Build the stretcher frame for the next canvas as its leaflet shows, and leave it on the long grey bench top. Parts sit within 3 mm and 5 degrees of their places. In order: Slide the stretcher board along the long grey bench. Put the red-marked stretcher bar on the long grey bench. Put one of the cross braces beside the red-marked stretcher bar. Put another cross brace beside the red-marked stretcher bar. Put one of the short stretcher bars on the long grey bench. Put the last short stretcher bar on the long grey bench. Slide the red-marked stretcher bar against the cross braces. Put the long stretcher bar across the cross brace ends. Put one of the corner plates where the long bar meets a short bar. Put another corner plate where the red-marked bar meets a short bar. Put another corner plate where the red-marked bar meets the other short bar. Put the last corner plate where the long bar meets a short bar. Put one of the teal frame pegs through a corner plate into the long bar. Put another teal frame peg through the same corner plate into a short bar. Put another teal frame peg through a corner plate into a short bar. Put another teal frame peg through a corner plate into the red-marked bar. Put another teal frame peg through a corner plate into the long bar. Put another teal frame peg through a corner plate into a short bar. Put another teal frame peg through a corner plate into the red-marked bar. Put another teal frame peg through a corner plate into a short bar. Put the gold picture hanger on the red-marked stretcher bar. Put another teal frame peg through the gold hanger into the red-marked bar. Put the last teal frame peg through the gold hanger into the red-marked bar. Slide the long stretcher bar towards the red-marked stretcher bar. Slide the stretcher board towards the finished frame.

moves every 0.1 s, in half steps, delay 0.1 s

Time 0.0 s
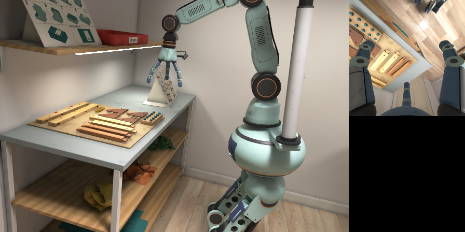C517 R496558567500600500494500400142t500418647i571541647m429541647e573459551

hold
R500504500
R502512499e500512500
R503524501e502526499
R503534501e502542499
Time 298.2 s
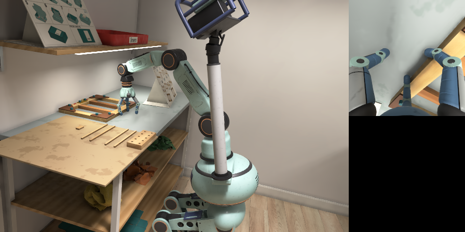C517 R444626647513599496405514527085t500450647i544526647m457525647e503538601

R488502504
Ri500502500
R496502500
hold
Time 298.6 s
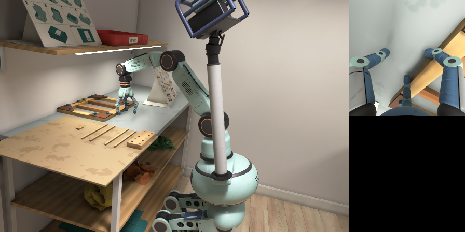C517 R442626648513599496405514527084t500450647i543526647m456525647e501540602

Ri500502500
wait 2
R504500500t500488500i512509500m489509500
R508496498t500480500i522514499m479515499
R506476499i523514498m477515498
R499456498i518511496m482512496
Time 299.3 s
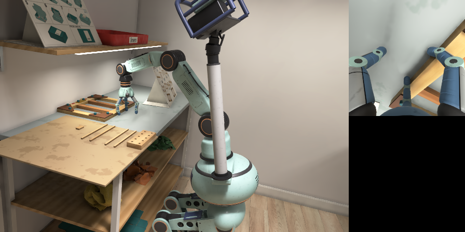C517 R443626647513599496405514527107t500439647i553531647m447531647e502539602

R497452490
R503458476i504503498
R515468451i494496502m505496502
R524478429499500498500i491494503m508493503
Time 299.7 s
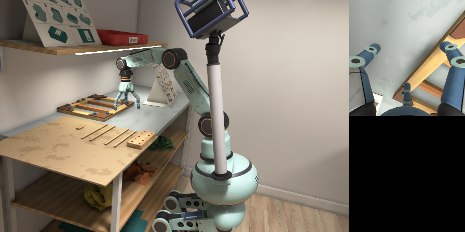C517 R443617645513599496405514527139t500430647i570541644m430542644e504536599

R531488412m508494502
R535496403i496497501
R539498401499500498500
R538498399
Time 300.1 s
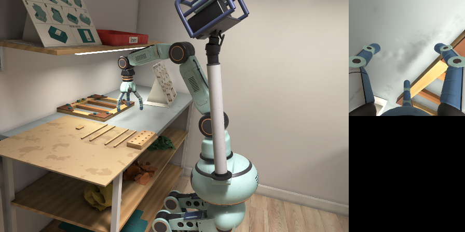C517 R448614629514599496405514527126t500430647i562536647m438536646e513526589

R537498402
R536498400
R536500400498500496500
R536500400
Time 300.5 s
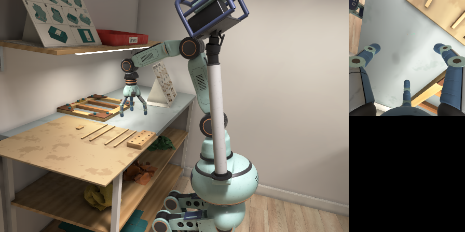C517 R457614605514599497405514527125t500430647i561535647m439535646e524519580

R535498403
R537498402497500499500
R537500402
R537500402
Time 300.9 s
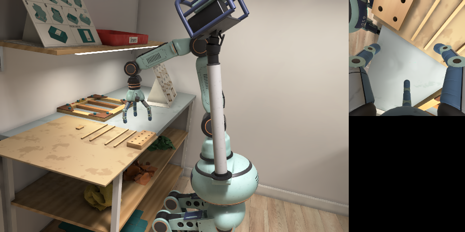C517 R465614583515599497405516527125t500430647i561535647m439535646e533515575

R537500402496500497500
R536498400
R535498398
R536500400499500498500
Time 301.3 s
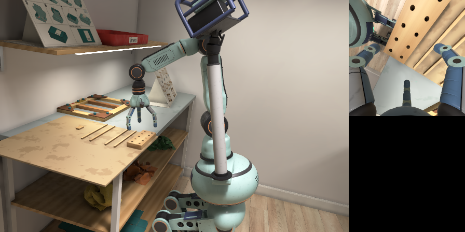C517 R474614562516599496405517527125t500430647i561535647m439535646e540513574

R534500401498500496500
R533500399
R536500400
R535504403
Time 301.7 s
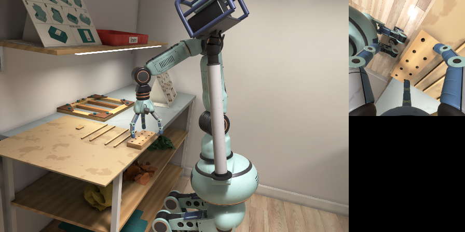C517 R481614540517598496405518527125t500430647i561535647m439535646e540513575

R534512410
R530520419
R526532441
R519542463496502497500
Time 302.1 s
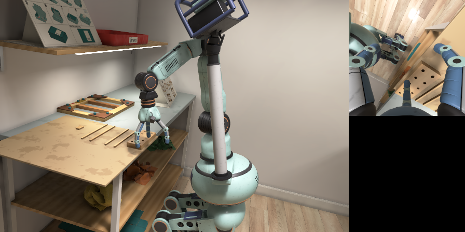C517 R489616521517598496405518527125t500430647i561535647m439535646e536514572

R511542483
R506534495
R504520498
hold
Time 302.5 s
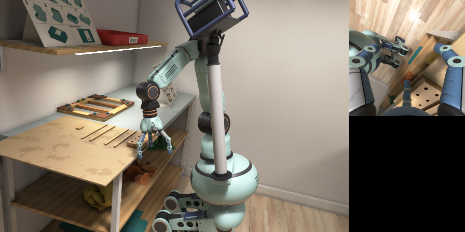C517 R492625515518598495406519527125t500430647i561535647m439535646e532515569

hold
hold
R492508497
R485514497
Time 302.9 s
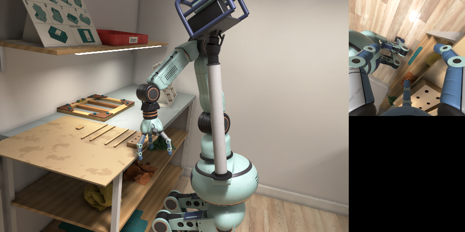C517 R492625515518598494406519527125t500430647i561535647m439535646e532515568

R477512499
R473506505
R472500508
R468500508m500504500
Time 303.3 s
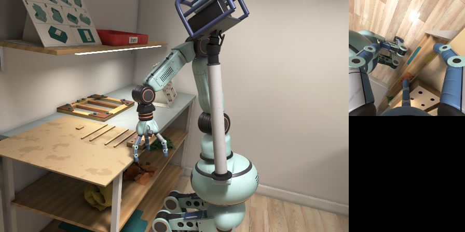C517 R487627515519598494406520528122t500430647i561532647m439530647e529516566

R464500510m499506500
R462500509i501506499m500511499
R460500510i500509499m500513499
R463502510i502508499m500514499
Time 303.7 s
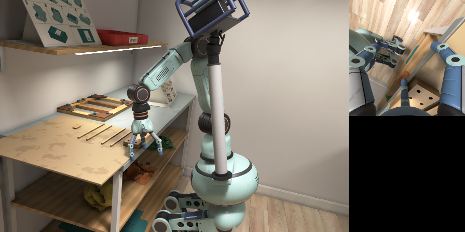C517 R482627517519598494406519528119t500430647i560527647m439526647e526517565

R462502509i501514499m500516498
R462502509i501519499m499520498
R465502507501498502500i502524498m499525497
R470504507i503529497m498529496
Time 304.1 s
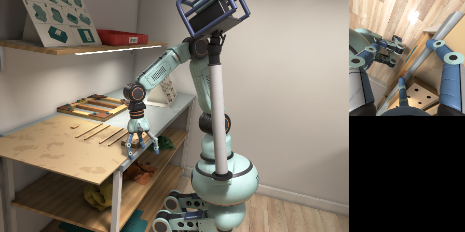C517 R478627518519598494406520528113t500430647i559516647m440517647e524518564

Ri505533497m497533496
Ri506536496m495535495
R473506505i506538495m494538494
Ri507541493m493540493
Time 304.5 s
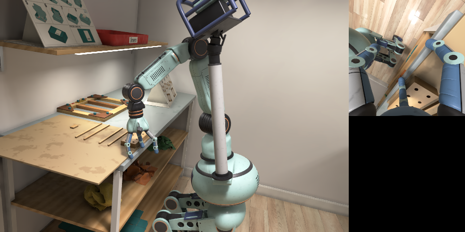C517 R478627518520598495406521528113t500430647i559515647m441517647e523518564

Ri507534493m494536492
Ri506521493m495521493
Ri504518495m497518495
Ri503514496m498514496
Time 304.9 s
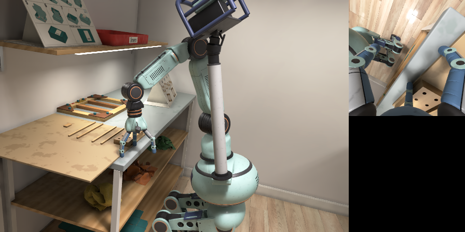C517 R476626519518598495406518528134t500430647i562546644m438547643e523518564

Ri502510497m499510497
R492508502i501507498m500507498
R494506501t500495500i505507498m496507499
R498500501i505506499m496506500
R500490500i505504499m496504500
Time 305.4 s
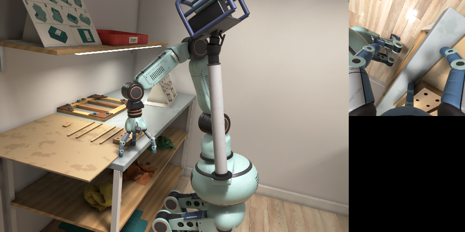C517 R476626519517598495406518528138t500428647i562549644m438550644e524518564

R496476500i505502499m496501499
R489464501i503499500m497499500
R484454504i502495500m499496500
R482452505i498490502m501490502
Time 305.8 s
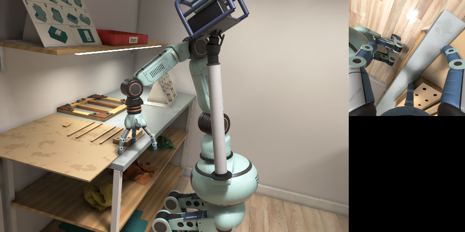C517 R475622519518598495406519528142t500425647i567551644m434551644e525518565

R488468504i498489502m502489502
Ri498492502m501491502
Rm500495501
Rm500498500
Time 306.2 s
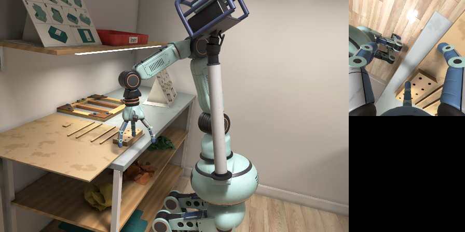C517 R472615520518598495406519527136t500425647i566539646m435540646e526517566

hold
R500500500 B500502500
B500506500
B500510500
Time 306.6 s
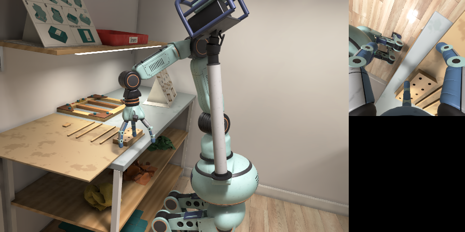C517 R472615519518598495406519527134t500425647i565538647m435538647e526517566

B500514500
B500518500
B500521500
B500525500
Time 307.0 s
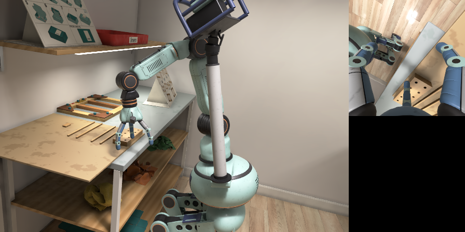C517 R470615513518598495406519527134t500425647i565538647m435538647e525517560

B500528500
B500530500
B500532501
B500534501
